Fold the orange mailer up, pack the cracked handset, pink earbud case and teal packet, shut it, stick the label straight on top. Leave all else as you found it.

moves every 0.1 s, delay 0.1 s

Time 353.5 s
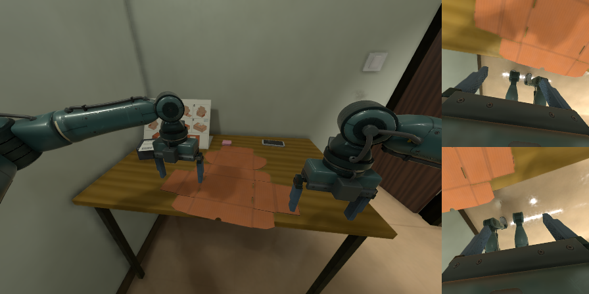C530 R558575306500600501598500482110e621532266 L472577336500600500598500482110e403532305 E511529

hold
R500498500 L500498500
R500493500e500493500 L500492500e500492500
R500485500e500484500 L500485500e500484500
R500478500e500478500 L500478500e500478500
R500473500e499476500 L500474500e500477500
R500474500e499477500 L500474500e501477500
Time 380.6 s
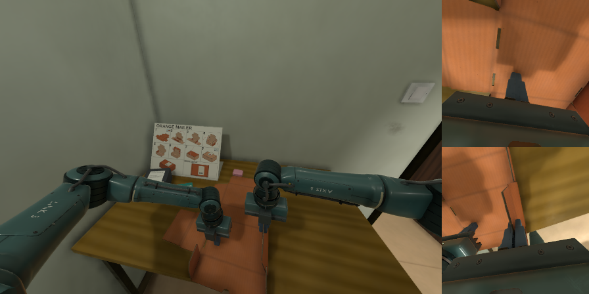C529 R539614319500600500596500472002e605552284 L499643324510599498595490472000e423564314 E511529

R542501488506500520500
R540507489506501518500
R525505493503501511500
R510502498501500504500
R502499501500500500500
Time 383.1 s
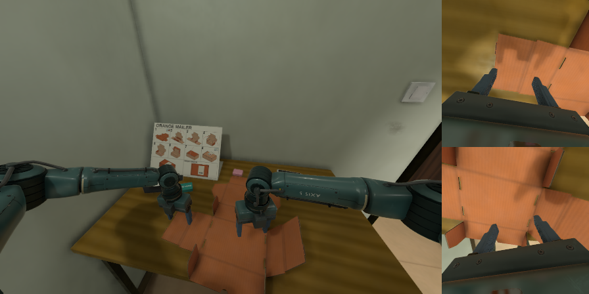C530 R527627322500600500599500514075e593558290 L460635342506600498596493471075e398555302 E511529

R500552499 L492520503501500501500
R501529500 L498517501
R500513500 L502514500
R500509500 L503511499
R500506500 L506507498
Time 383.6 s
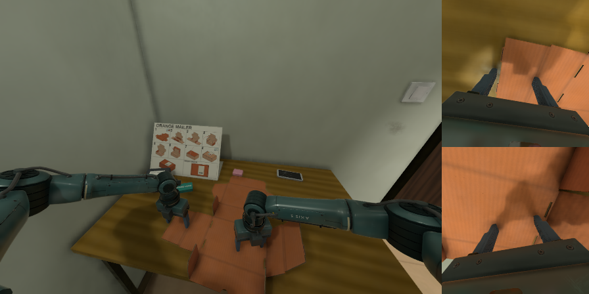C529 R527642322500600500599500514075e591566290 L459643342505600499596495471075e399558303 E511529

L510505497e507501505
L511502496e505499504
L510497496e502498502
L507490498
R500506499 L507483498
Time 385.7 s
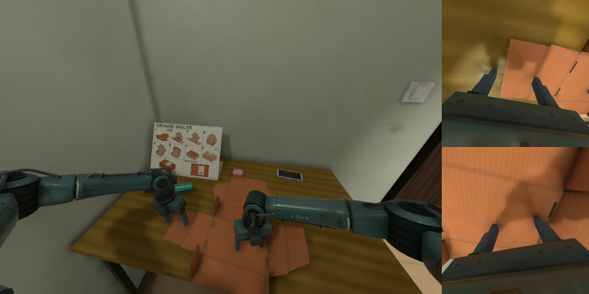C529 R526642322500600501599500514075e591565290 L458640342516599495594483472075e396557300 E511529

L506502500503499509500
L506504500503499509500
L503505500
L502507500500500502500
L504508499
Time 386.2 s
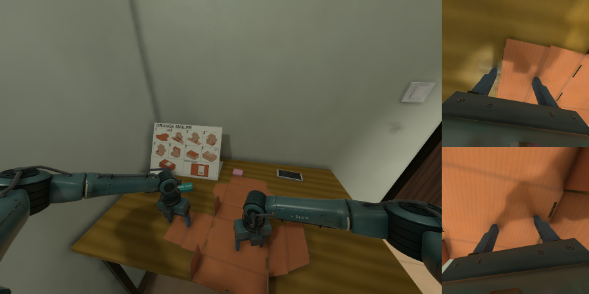C529 R526642322500600501599500514075e591565290 L460642342506600499596494472075e400558303 E511529

L507506499
L509504498
L510501497
L508497497e502496502
L507490498
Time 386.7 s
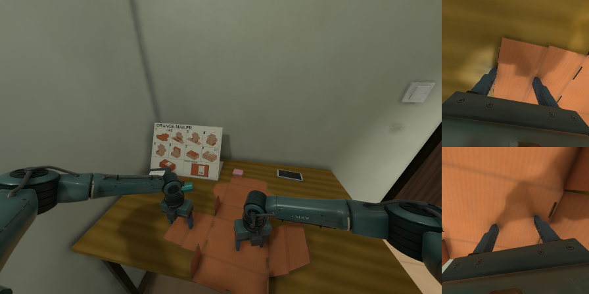C530 R527642322500600500599500514075e591565289 L462643342504600499596496473076e402558305 E511529

L508483498
L510478498
L514473496
L522472494
L529474492
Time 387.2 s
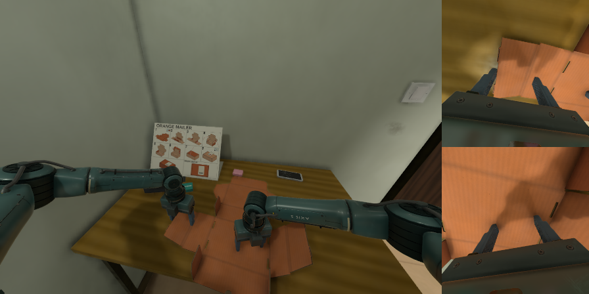C529 R527642322500600500599500514076e591566289 L466633341504600499596496472076e402554305 E511529

L526477493499501496500
L514482496498501493500
L489497504498500493500
L467516511498500494500e477502483
L464535511498500495500
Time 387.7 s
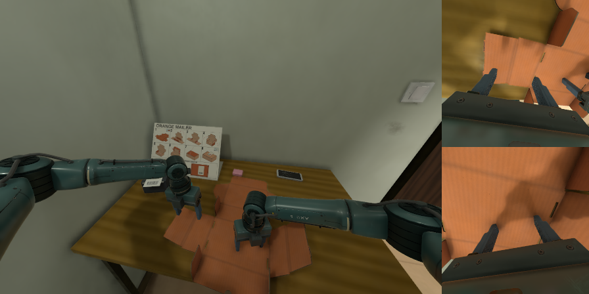C529 R526642322500600501599500514076e591566290 L469625340511599497595489472075e399552303 E511529

L474546508499500495500
L488537503499500497500
L495517502
L500503501
hold
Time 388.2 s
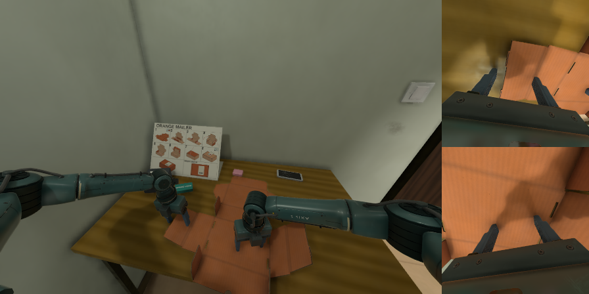C529 R527642322500600500599500514076e591566290 L460640342516599495595483472075e397558301 E511529

L501500500500500500460
R500507499 L501501500500500499460
R500508499 L503501500500500498460
R500509499 L507493499499500497460
L511480498499500496460
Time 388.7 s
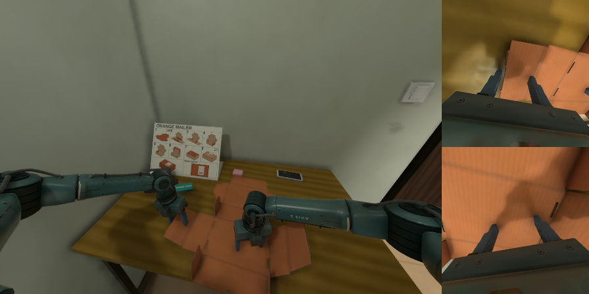C529 R527642322500600501599500514076e591566290 L460641342518598495594481472047e396558300 E511529

L520477495499500497460
L527486493500500501466
L525494493502500510500
L521497495505501518500e532492524
L513497497505500517500e528491520
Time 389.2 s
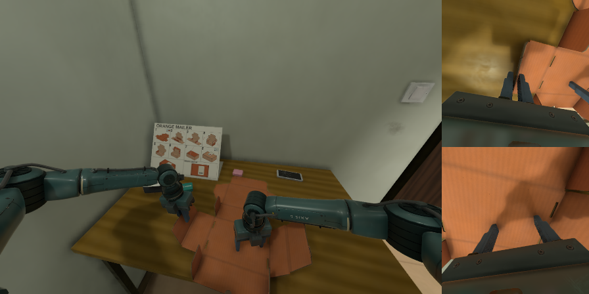C529 R527642322500600501599500514076e591566290 L470632339512599497595488472004e403555306 E511529

L506496499
L507486499500500501500
L512472498
L520464495
L527466493
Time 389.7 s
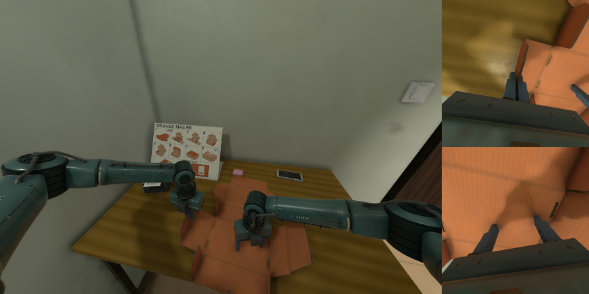C529 R527642322500600501599500514076e591566290 L474624338499600501596501472002e408550310 E511529

L534473491500500500500e522486512
L538481490500500501500
L541490490501500502500
L543496489501500503500
L532499492
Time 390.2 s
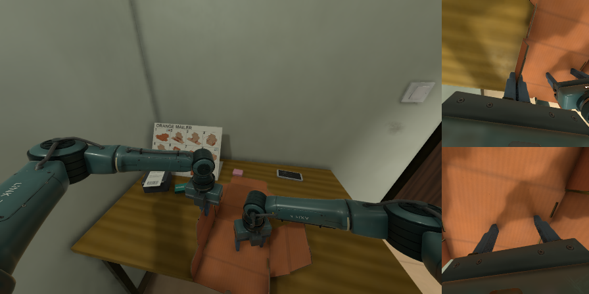C529 R527642322500600500599500514076e591566290 L493615333496600501596504472002e424546317 E511529

hold
L494496503498500494500
L479493508497500488500
L468494511496500485500
L465497512496500485500e449505477
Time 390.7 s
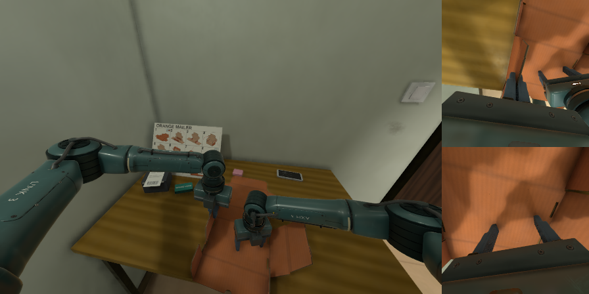C529 R526642322499600500599500514075e591566289 L492614333503600499596497472002e415548313 E511529

L464503511496499486500e454507475
L465509511496499486500e459509474
L474509508497499490500e473507481
Le489501492
R502509498499500499500 L496499503
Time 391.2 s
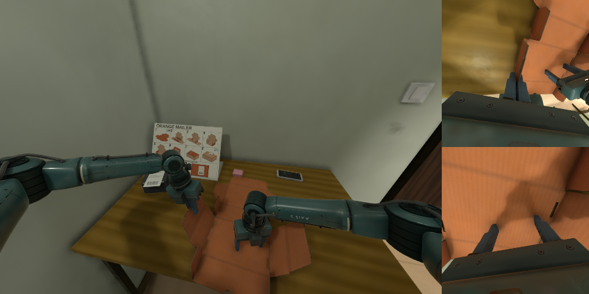C529 R526642322499600501599501514075e591566290 L478618337526596493592473473002e399552303 E511529

hold
L498501502500500501540
L498500502500500501540
L498498501500500501540
R502509498 L495480501500500501540
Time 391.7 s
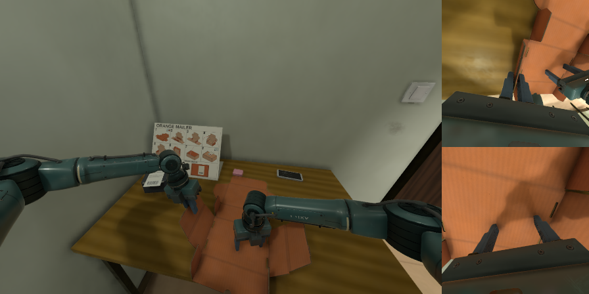C529 R526642322500600501599500514075e591566290 L477617338526596493592473473019e399551303 E511529

L489457503500500501540
L490452498503508502540
L495463489506519503540
L502482481508528505540
L505494479509531506540e502493502
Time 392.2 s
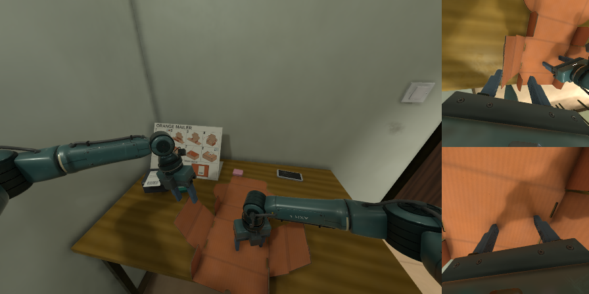C529 R526642322500600501599500514075e590566290 L474599335521598495587479456064e396544301 E511529

L507500478509532506540e505494504
L508501478509531506533e504495504
L508501478509531505500e506495504
L508501479509532505500
L508504479509531506500
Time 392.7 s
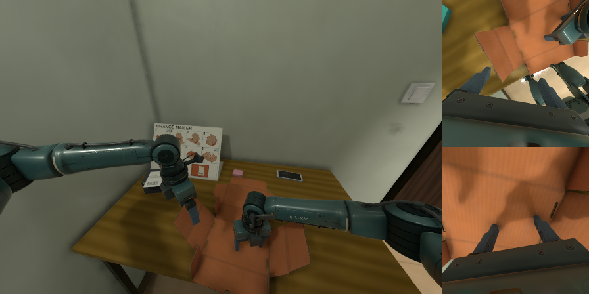C529 R526642322500600501599500514075e590566290 L477598323510599504550498413109e398541303 E511529

L508508479509531506500
L508516478509531505500
L508524479509531505500
L508536481509529505500
Re499503499 L508548483508526505500e515520510
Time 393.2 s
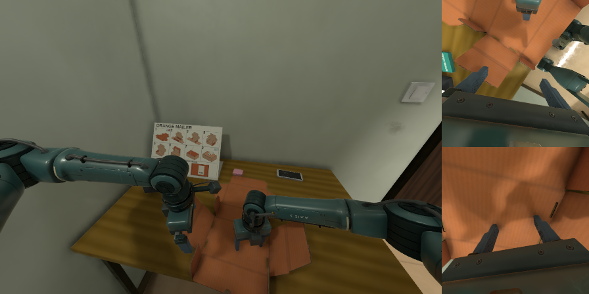C529 R526642322500600501599500514075e590565290 L481606312506598517495517402110e404545307 E511529

L505558488505518503500e515527507
L503562495502509501500e511532503
L501549501e506526500
L500526503
L501505506501500500500
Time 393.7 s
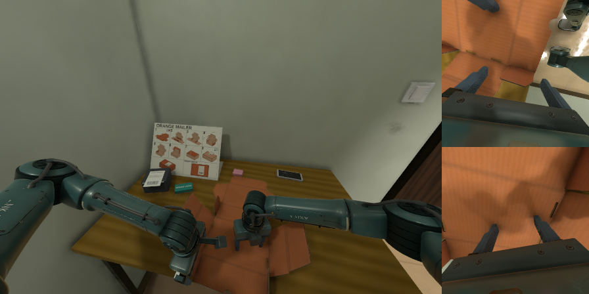C530 R526643322500600501599500514075e590566290 L483633308506597521473522406110e409558309 E511529

L502494510501500500500
L504484515501500499500
L505476517501500499500
L507473521
L508476527502499500500
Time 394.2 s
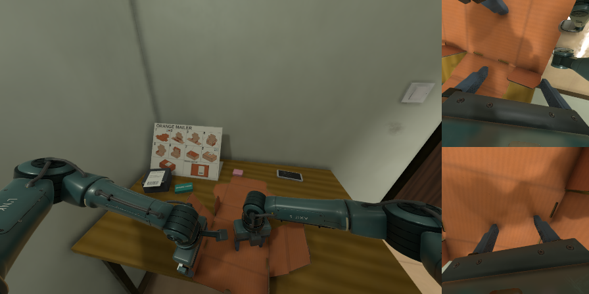C529 R526643322500600501599500514075e590566290 L485627313507597523473524407110e409553310 E511529

L509482533
R502509498 L510488535502500499500
L510494538503500499500
L510501538
L510508537503500499500e513500506
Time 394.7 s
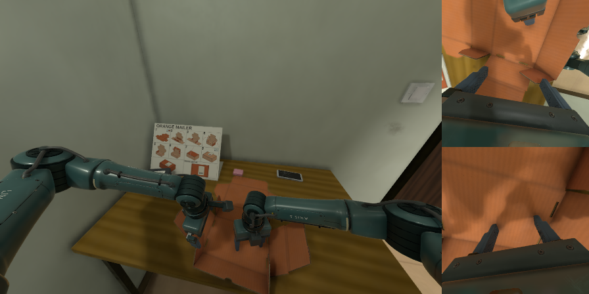C529 R526643323500600501599500514075e590566290 L489619329507597524473525407110e412549312 E511529

L509514535503500499500
L504510520501500500500
L499501500497500501500
L497492493493500502500
L499486497490500503500
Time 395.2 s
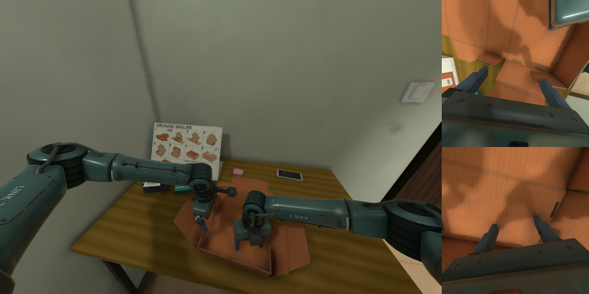C529 R526642322500600501599500514075e591566290 L492619337506598521473522406110e416548314 E511529

L501489501491500503500
L501495500
hold
hold
hold
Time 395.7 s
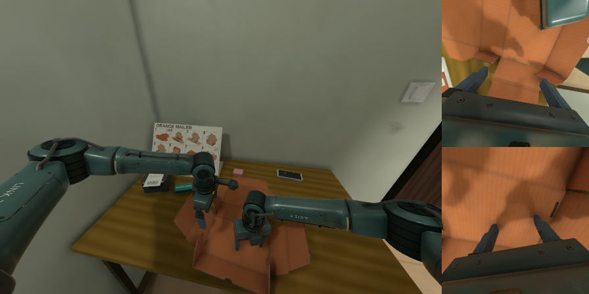C529 R526642322500600501599500514075e590566290 L492615337503599512473512405110e417546314 E511529

L500501501
hold
L500502502
hold
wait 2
L505499517493501502500
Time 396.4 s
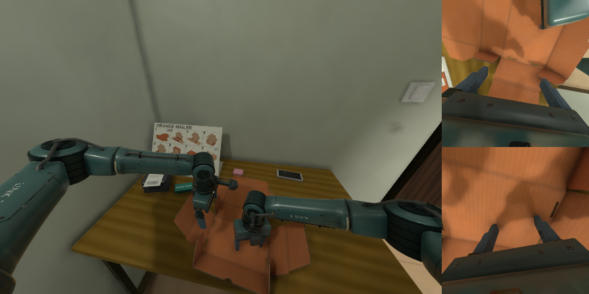C529 R526642322500600501599500514075e590566290 L492615337503599512473512405110e417546314 E511529

L510497533487501504500
L513496541484501505500
L512497539484501504500
L510506534486501503500
L508518529489500503500
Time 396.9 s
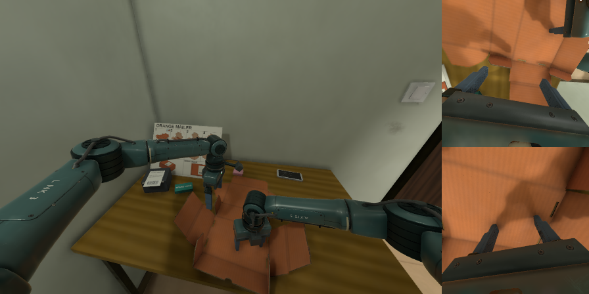C529 R526642322500600501599500514075e590566290 L497615355496599486471486405110e438549319 E511529

L506531522492500503500
L503546511496500502500
L500548503e518523496
L498532500
L498510498
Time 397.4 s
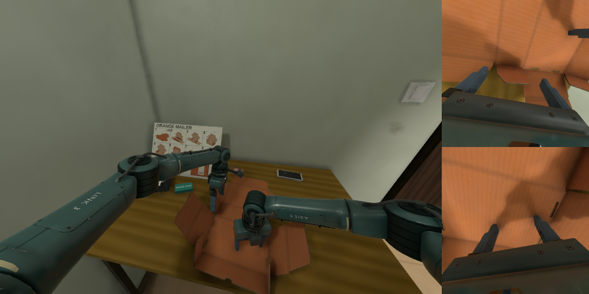C529 R526642322500600501599500514075e590566290 L498633360494597478471477407110e453560318 E511529

L498497493500500500500
L497489491499500501500
L496483489
L497481487499500500500
L496481485498500500500
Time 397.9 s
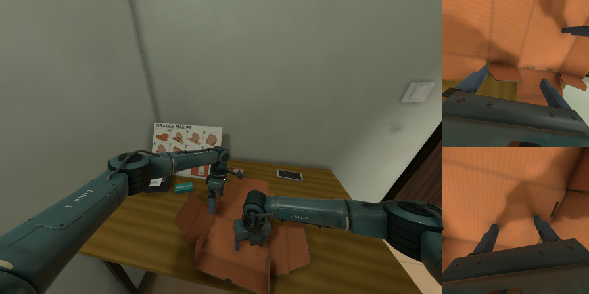C529 R526642322500600501599500514075e590566290 L497627355493597478471477407110e445556319 E511529

L495483482
L494487479
L494491477498500501500e482492499
L494493476497500501500e485494499
L493496474e483495498
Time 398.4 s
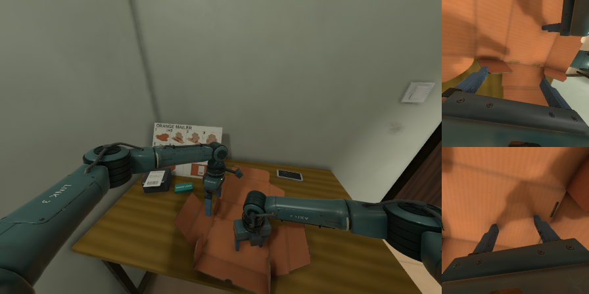C529 R526643322500600501599500515075e590566290 L494620345493597477471476407110e435552319 E511529

L493500473497500501500
L492504473497500501500
L493507474496500501500
L493511474
L493515475
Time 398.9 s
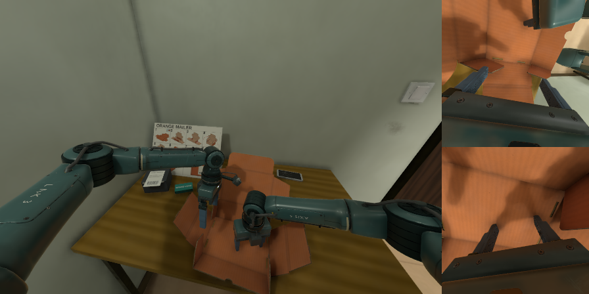C529 R526642322500600501599500515075e590566290 L491618333493597477472476407110e427551317 E511529

L494517479
L496514489
hold
L499509500
hold
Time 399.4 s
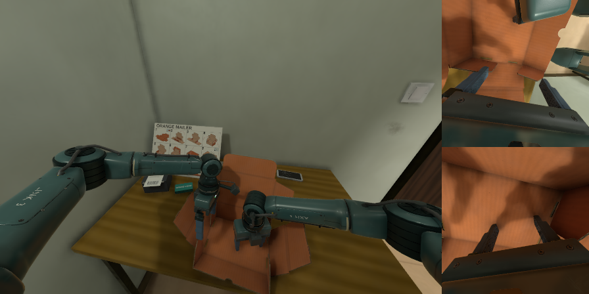C529 R526642323500600501599500515075e590566290 L490621328493597477472476407108e424552317 E511529

L498511496496502501500
L494516489496504501500
L493519486499505500500
L495518491505503499500
L498513498507501498500e492501497
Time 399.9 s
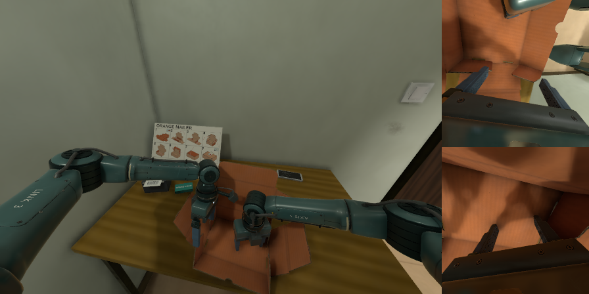C529 R526642323500600501599500515075e591566290 L488624323493598480467479408108e421553315 E511529

L500509501e497499499
L500507502
hold
hold
L503505508493499502460
L506504514488497504460
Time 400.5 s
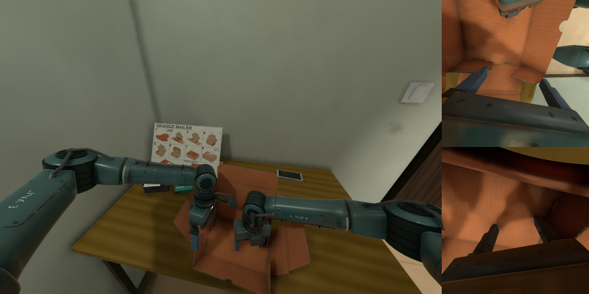C529 R526642323500600501599500515075e590566290 L488625323494599484467483407108e420553315 E511529

L507506517488496504460
L505508515493496502460
L504510513498497501460
L503512513503498499460
L503514512514499496500
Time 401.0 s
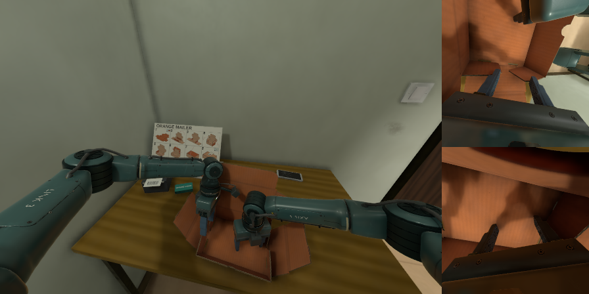C529 R526642322500600501599500515075e590566290 L491625329492596472473471408053e427555317 E511529

L502515511522500494500
L501513506516500495500
L499511502507500498500
hold
hold
